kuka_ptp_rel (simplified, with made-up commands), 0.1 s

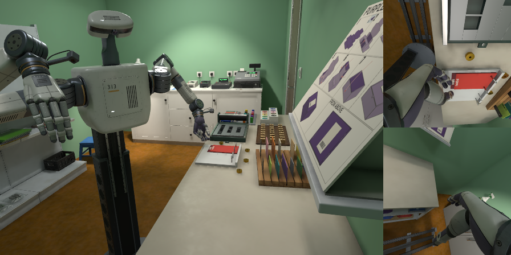R joints 73 73 -37 124 -101 98 -136, 456 -326 383, 0 0 -100, 100 0 0, 96, tips 15 -12 123, 21 106 124, 4 106 125, -13 107 122, -28 104 102. L joints 74 146 -134 112 152 -38 73, 103 496 71, 92 -32 -23, 26 7 96, 13, tips 15 -33 125, 23 -61 125, 6 -60 125, -10 -40 63, -22 -39 58. Torso joints 776. Base. Camera 1125 -457 559, -74 60 -29, 64 76 -5

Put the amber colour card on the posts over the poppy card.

R: PTP_REL {A1 -0.03, A2 -0.04, A3 -0.04, A4 -0.02, A5 -0.06, A6 -0.02, A7 0.00}
L: PTP_REL {A1 -2.62, A2 -0.19, A3 2.28, A4 0.78, A5 1.93, A6 -0.14, A7 -2.15}
L: GRIP(12.7)
L: SET_ring({ring_x 0.0, ring_y 0.0, ring_z 1.2})
